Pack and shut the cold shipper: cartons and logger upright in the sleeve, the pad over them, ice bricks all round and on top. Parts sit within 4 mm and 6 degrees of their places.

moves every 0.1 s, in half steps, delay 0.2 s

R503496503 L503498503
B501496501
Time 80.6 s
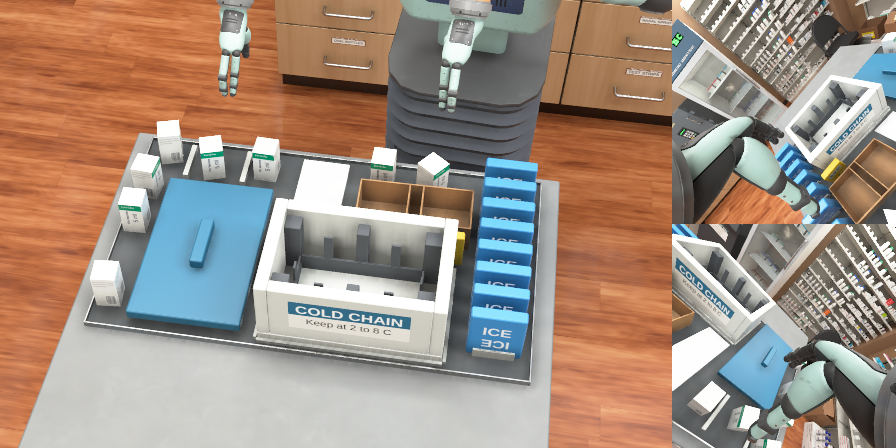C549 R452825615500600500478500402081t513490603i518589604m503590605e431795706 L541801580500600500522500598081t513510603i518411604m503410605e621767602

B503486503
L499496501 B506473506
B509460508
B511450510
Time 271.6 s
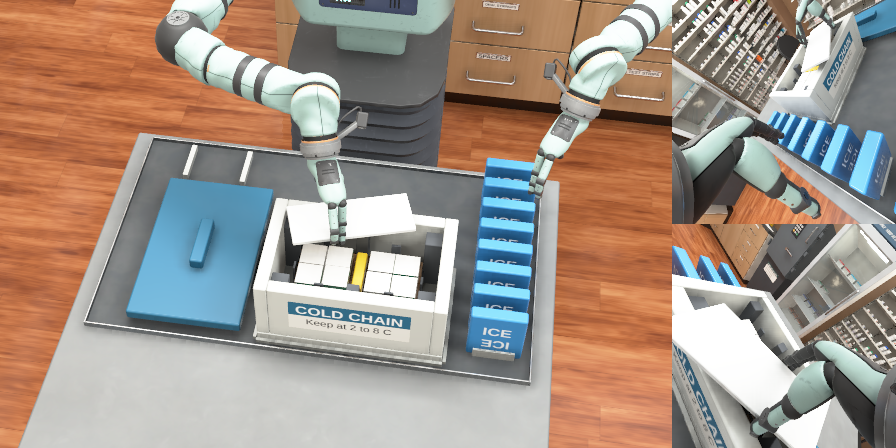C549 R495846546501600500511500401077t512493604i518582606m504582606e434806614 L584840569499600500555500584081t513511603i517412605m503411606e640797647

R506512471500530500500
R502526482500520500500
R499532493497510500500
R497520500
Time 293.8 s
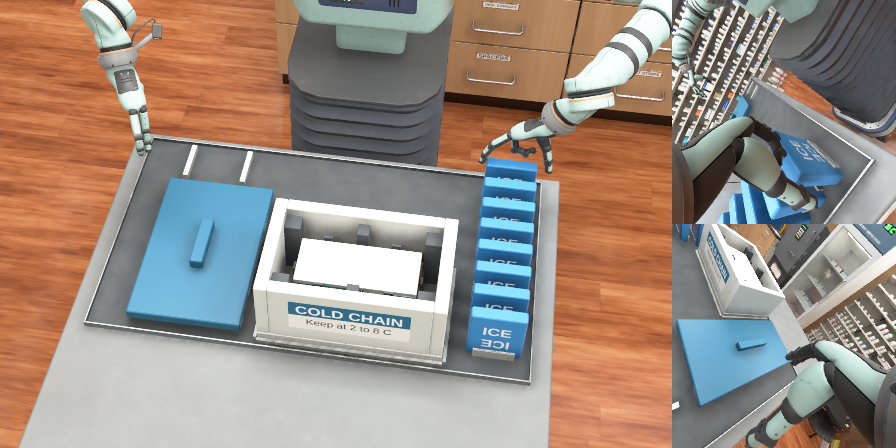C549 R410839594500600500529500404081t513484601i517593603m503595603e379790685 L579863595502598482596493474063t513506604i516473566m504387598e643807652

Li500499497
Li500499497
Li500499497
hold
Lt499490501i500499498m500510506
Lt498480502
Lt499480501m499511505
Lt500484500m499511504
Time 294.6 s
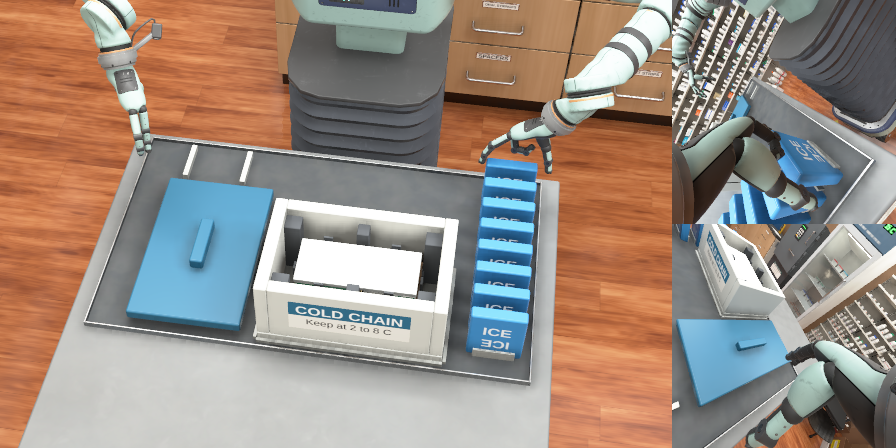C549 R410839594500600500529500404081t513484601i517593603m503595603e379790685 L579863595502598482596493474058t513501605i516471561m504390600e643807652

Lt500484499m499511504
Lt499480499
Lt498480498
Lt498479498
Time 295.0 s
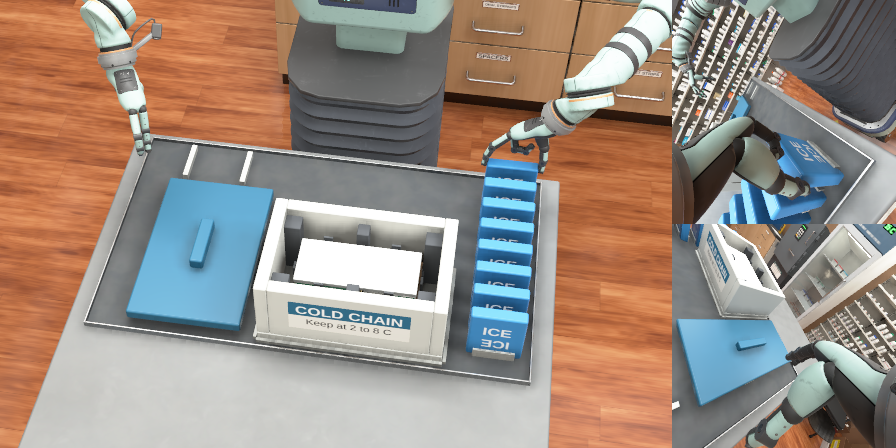C549 R410839594500600500529500404081t513484601i517593603m503595603e379790685 L579863595502598482596493474048t512492606i516471561m502392601e643807652

Lt498481498m501513506
Lm501514506
hold
hold
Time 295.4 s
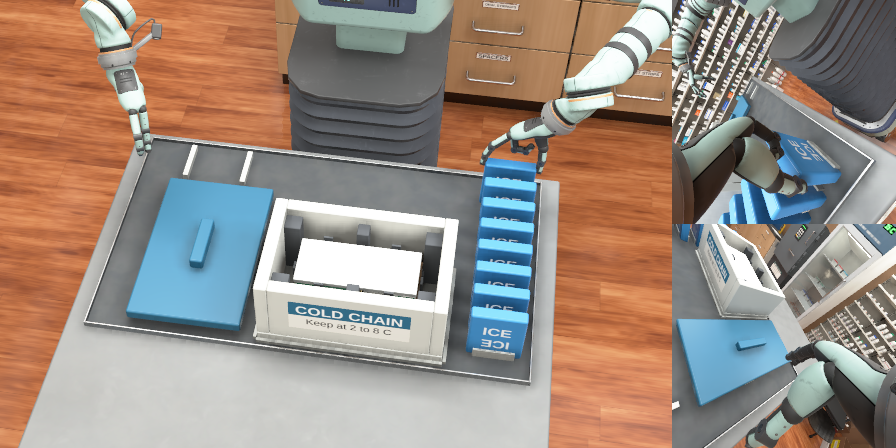C549 R410839594500600500529500404081t513484601i517593603m503595603e379790685 L579863595502598481596493474046t510489606i516471561m502390599e643806652

L501486501
L501470501
L501446501500498500500
L499424501
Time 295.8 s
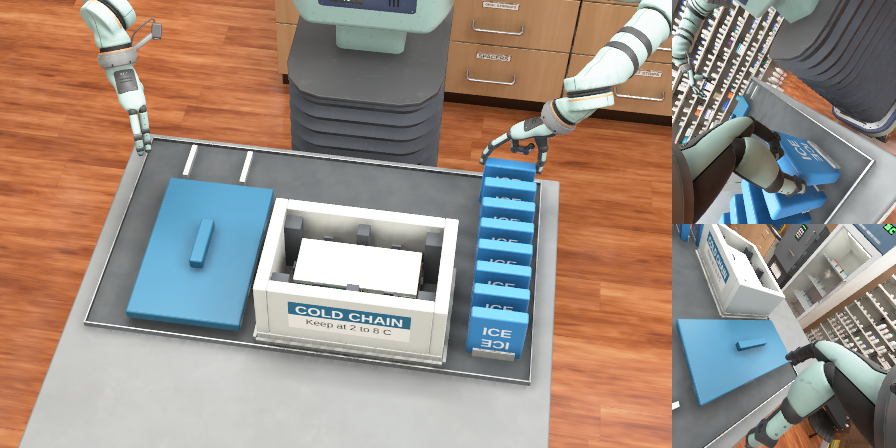C549 R410839594500600500529500404081t513484601i517593603m503595603e379790685 L579862595502598482596493474046t510489606i516471561m502390599e643804652

L493406498500496500500
L489398491500490500500
L483402481497484500500
L476410473497478500500
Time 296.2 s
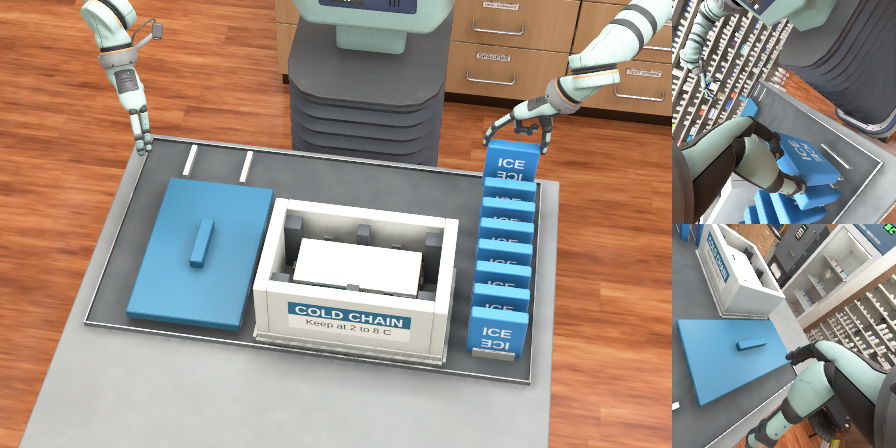C549 R410839594500600500529500404081t513484601i517593603m503595603e379790686 L579845594503598482597493477046t510489606i516471561m502390599e641793653

L469430466499470499500
L463448458499466499500
L458464457497464500500
L457476455497464500500
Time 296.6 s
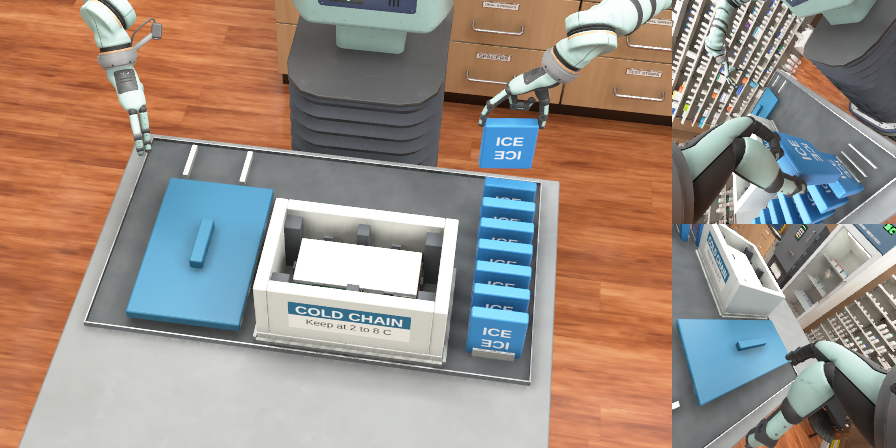C549 R410839594500600500529500404081t513484601i517593603m503595603e379790685 L573828587508598482600491496046t510489606i516471561m502390599e639798643

L457484455497464500500
L458488457494462500500
L458490457494462500500
L458492457496464498500
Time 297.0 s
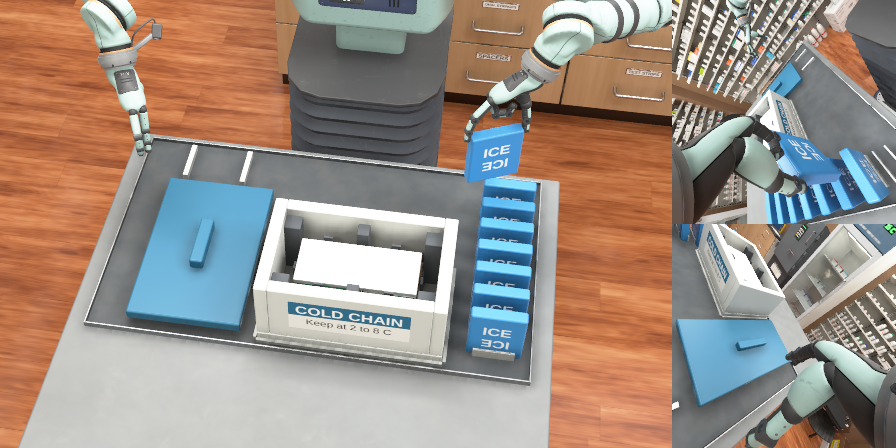C549 R410839594500600500529500404081t513484601i517593603m503595603e379790686 L564824577514598484597490523046t510489606i516471561m502390599e633801630

L458492457496464498500
L460492455496464498500
L460490455497464500500
L460490458496462501500
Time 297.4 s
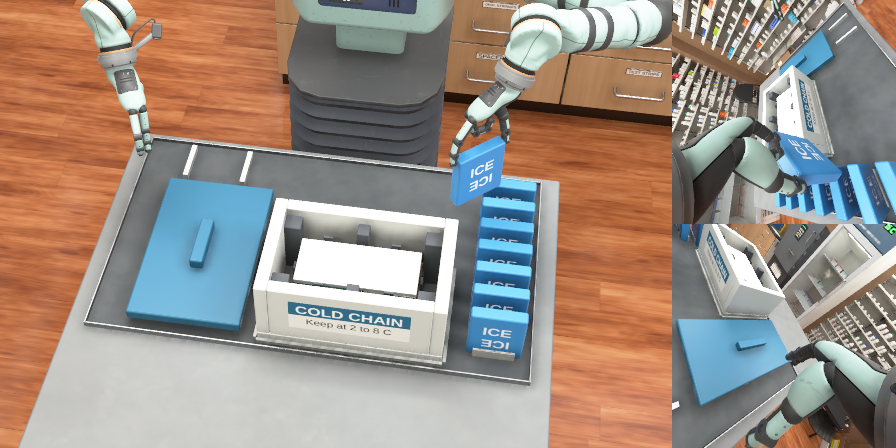C549 R410839594500600500529500404081t513484601i517593603m503595603e379790686 L555823567520597486586489549046t510489606i516471561m502390599e624801618

L460492458494462500500
L460492455496464498500
L461492454496464498500
L461492454496464498500
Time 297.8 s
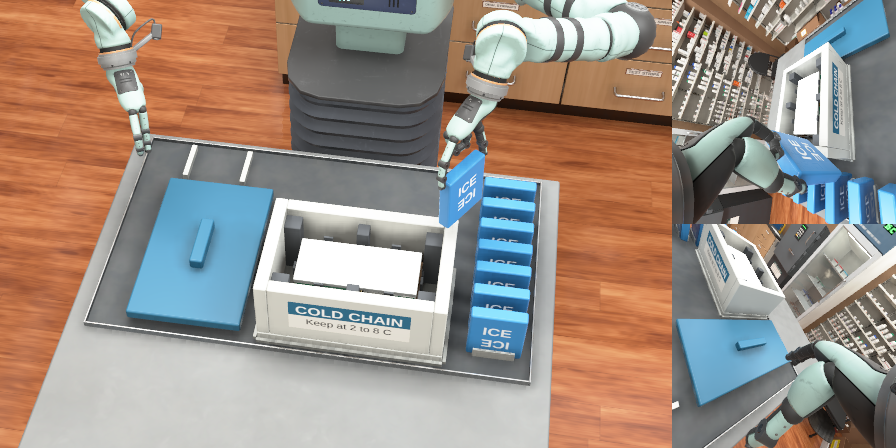C549 R410839594500600500529500404081t513484601i517593603m503595603e379790686 L546821557525597491569489572046t510489606i516471561m502390599e612798609

L463492456496464498500
L461494457496464498500
L464504460496466498500
L469516463496468498500
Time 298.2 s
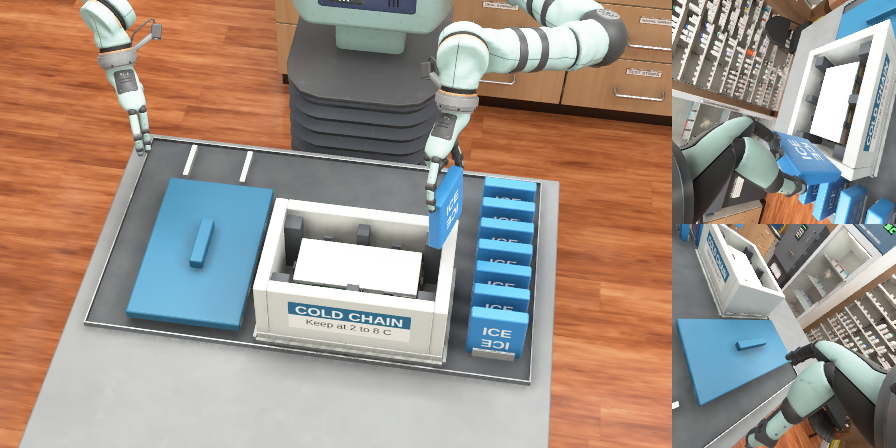C549 R410839594500600500529500404081t513484601i517593603m503595603e379790686 L537820546528596497547489588046t510489606i516471561m502390599e597794601

L476530470497476500500
L485538481499484501500
L495534491499492501500
L501522499
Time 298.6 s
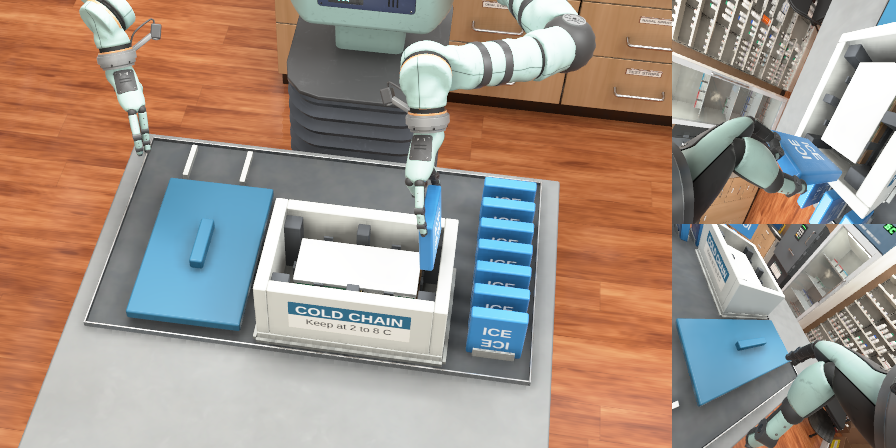C549 R410839594500600500529500404081t513484601i517593603m503595603e379790686 L530825538529596501527490596046t510489606i516471561m502390599e587795597

L503510503
hold
hold
hold
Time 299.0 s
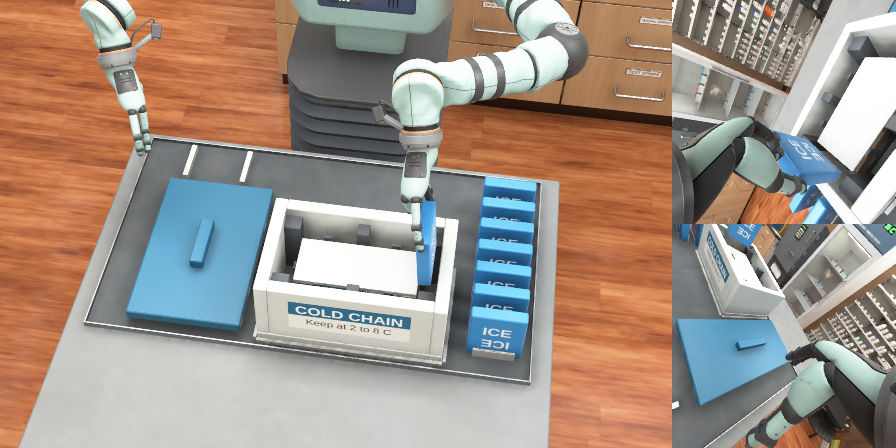C549 R410839594500600500529500404081t513484601i517593603m503595603e379790686 L530830538529596502525491596046t510489606i516471561m502390599e587797597

hold
hold
hold
L504496502
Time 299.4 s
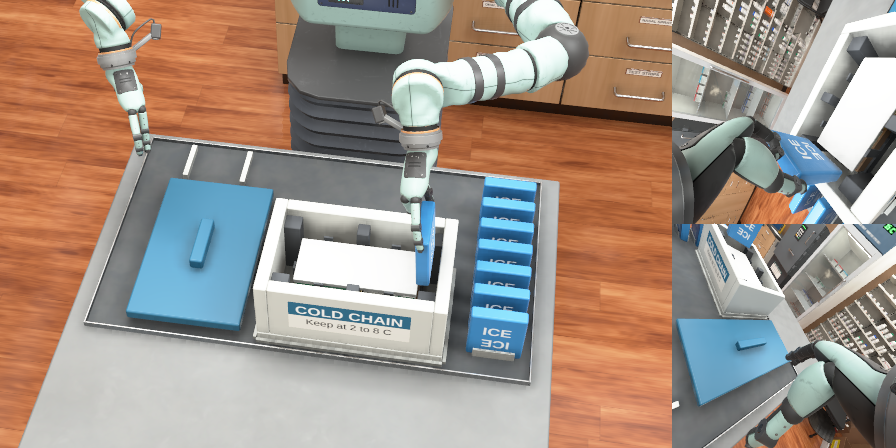C549 R410839594500600500529500404081t513484601i517593603m503595603e379790686 L530830538529596502525491596046t510489606i516471561m502390599e587797597

hold
hold
L503496503
hold
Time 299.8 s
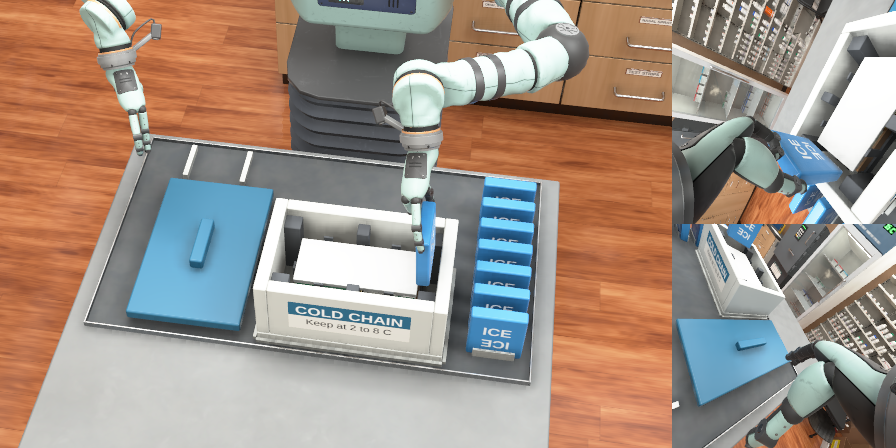C549 R410839594500600500529500404081t513484601i517593603m503595603e379790686 L530830537529596502525491596046t510489606i516471561m502390599e587797597

hold
hold
hold
hold
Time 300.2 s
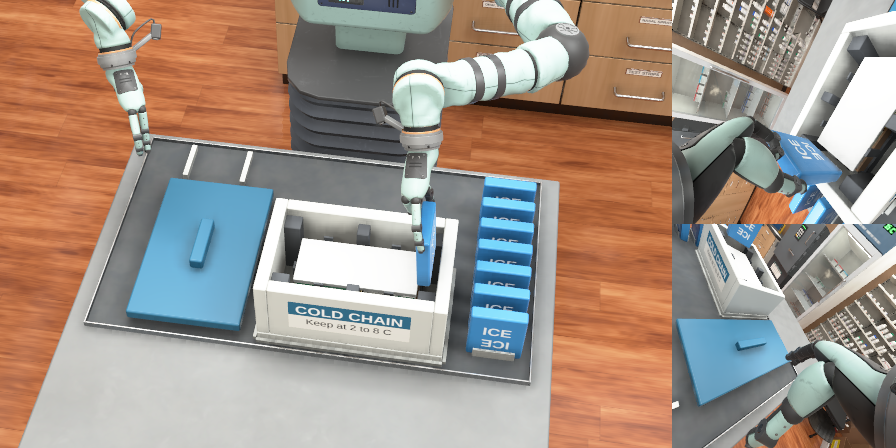C549 R410839594500600500529500404081t513484601i517593603m503595603e379790686 L530830537529596502525491596046t510489606i516471561m502390599e587797597

L508498503499498499500
L511500503499498496500
L513502502
L513504502499500499500
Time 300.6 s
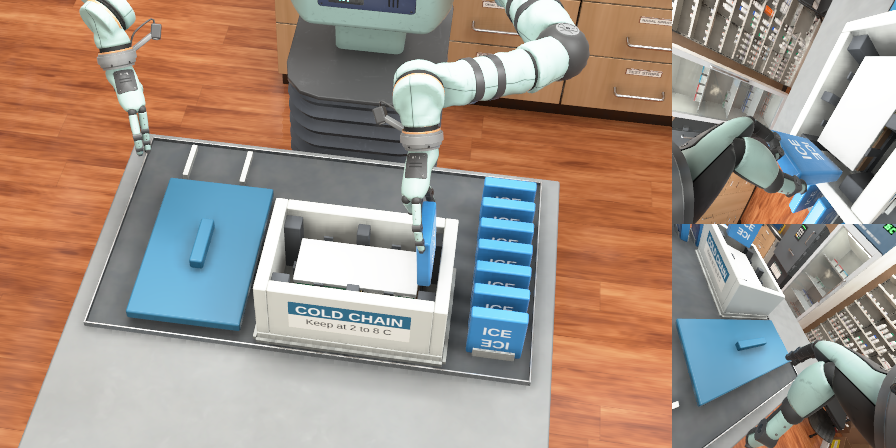C549 R410839594500600500529500404081t513484601i517593603m503595603e379790686 L531830538530595502524491597046t510489606i516471561m502390599e587797597

L514510501
L513518502
L508530500
L504538502
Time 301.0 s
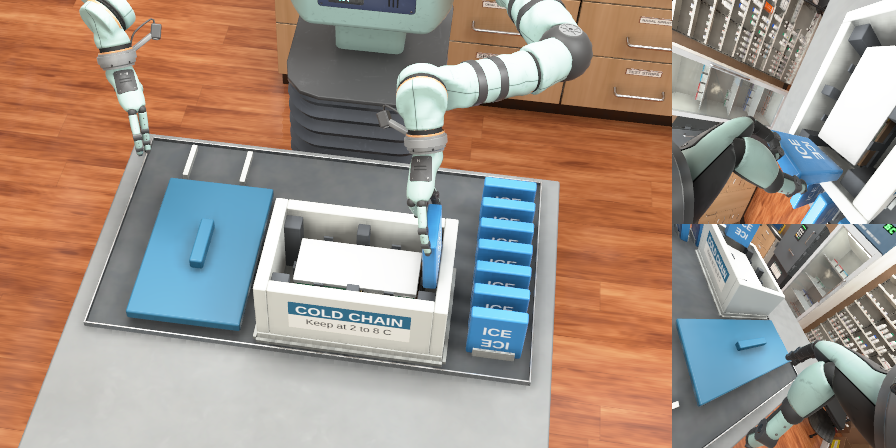C549 R410839594500600500529500404081t513484601i517593603m503595603e379790686 L533833537531595501524491597046t510489606i516471561m502390599e589799598

L503538503
L503532503500500503500
L503532503500500506500
L503532503500500506500
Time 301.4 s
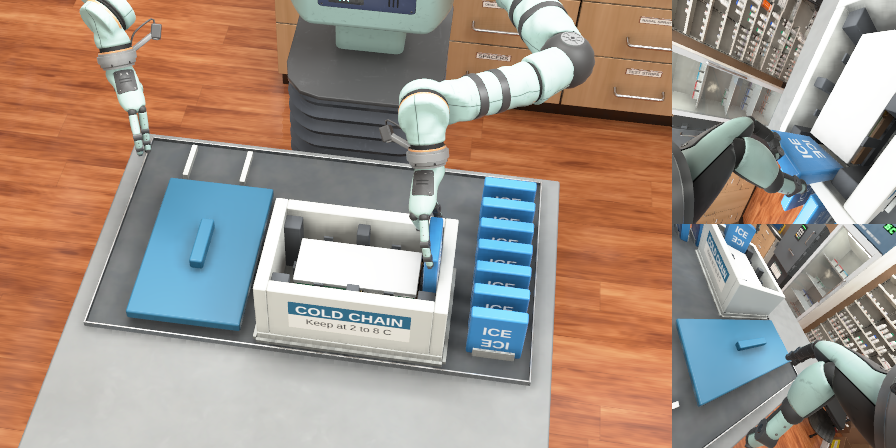C549 R410839594500600500529500404081t513484601i517593603m503595603e379790686 L534841537531595501524491597046t510489606i516471561m502390599e590804598

L504532502501500507500
L504532502502500509500
L504526502502500511500
L506520503501500513500
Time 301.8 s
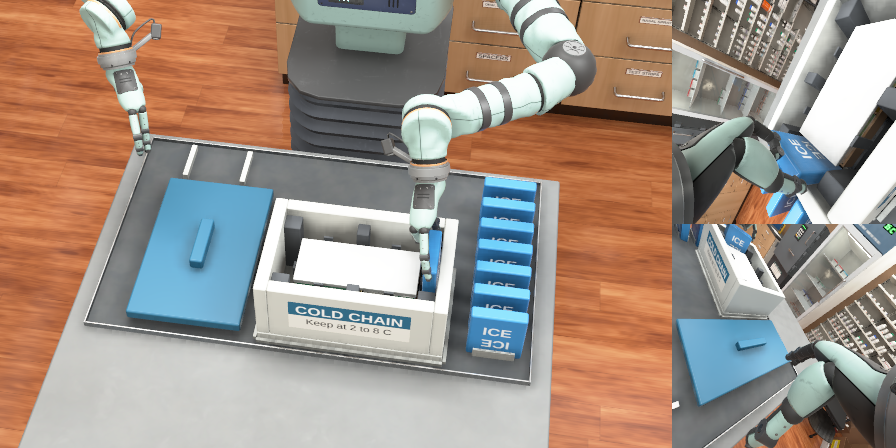C549 R410839594500600500529500404081t513484601i517593603m503595603e379790686 L534849537526596502524491597046t510489606i516471561m502390599e592809598

L506514503500500508500
L504508502
L501502501
hold
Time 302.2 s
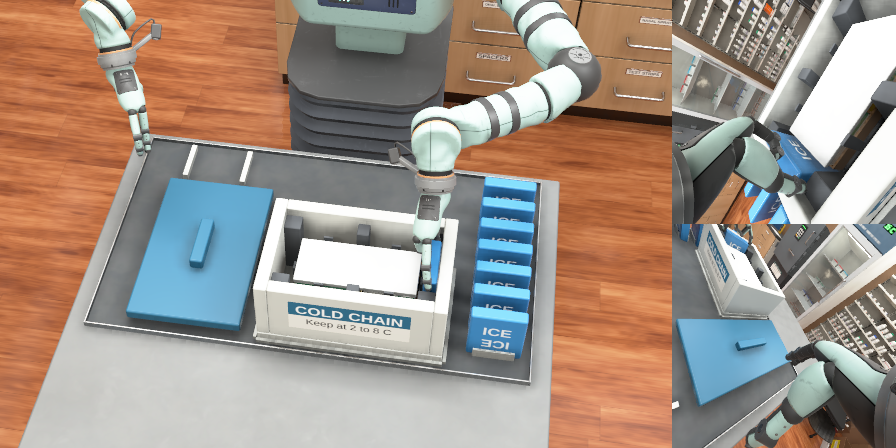C549 R410839594500600500529500404081t513484601i517593603m503595603e379790686 L534855537519598503525492597046t510489606i516471561m502390599e595812599

hold
hold
L503496503
hold
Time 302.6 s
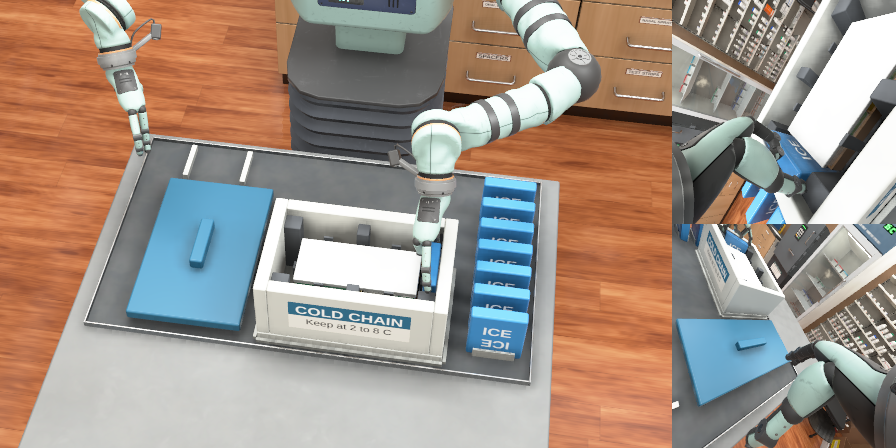C549 R410839594500600500529500404081t513484601i517593603m503595603e379790686 L534855537519598503525492597046t510489606i516471561m502390599e594812599

hold
Lt508505501m500495498
Lt508504501m500494496
Lt508503501m500492495
Lt506502501m500497498
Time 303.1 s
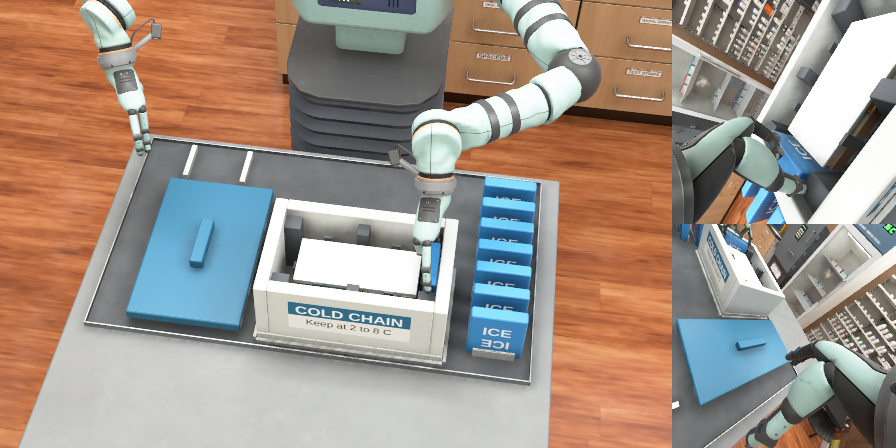C549 R410839594500600500529500404081t513484601i517593603m503595603e379790686 L534855537519598503525492597049t513491607i516471561m502388599e595812599

Lt501500500m500502501
Lt496499500
Lt494502499m500503502
Lt494502499m500502501
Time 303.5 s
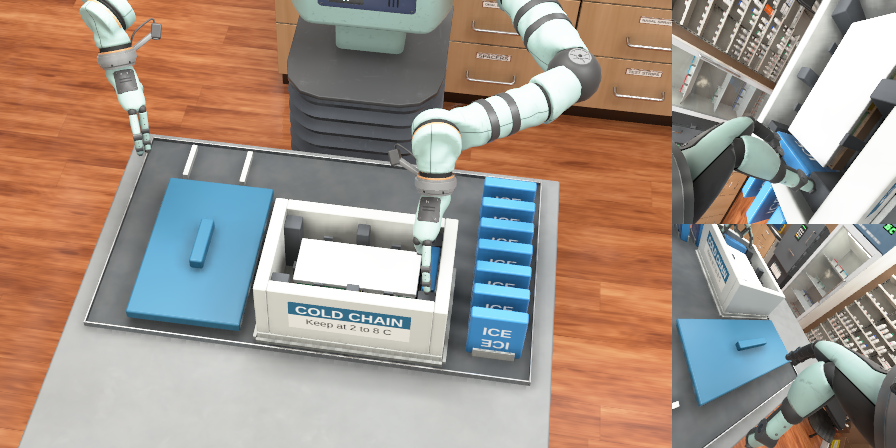C549 R410839594500600500529500404081t513484601i517593603m503595603e379790686 L534855537520598503525492597053t518493607i516471561m502385596e595812599

Lt494502498
Lt498501499
Lt501505499m501500500
Lt502508499
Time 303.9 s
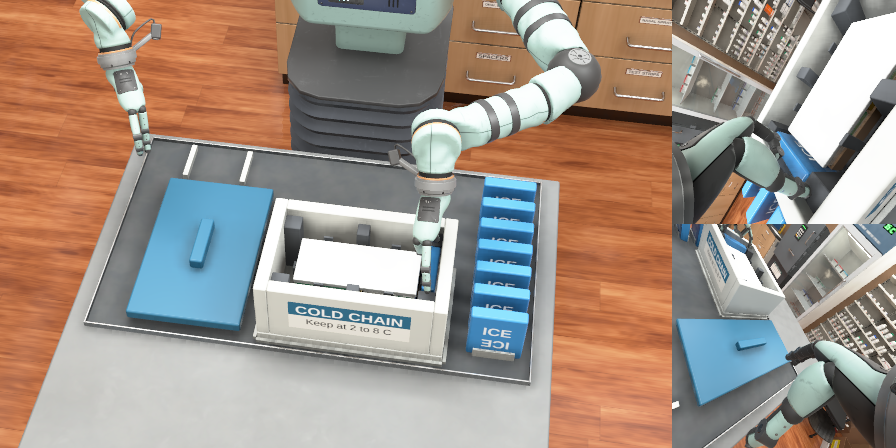C549 R410839594500600500529500404081t513484601i517593603m503595603e379790686 L534855537520598503525492597053t511494606i516471561m502387598e595812599

Lt501510499m501499500
hold
hold
hold
